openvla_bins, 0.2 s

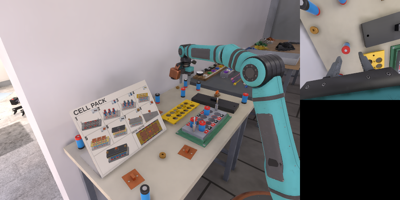R 248 -125 1256, 5 89 46, 73 28 -62, 52. Base. Camera 605, -5 -88 -46

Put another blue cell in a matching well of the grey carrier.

127 132 137 128 128 128 121 128 128 128
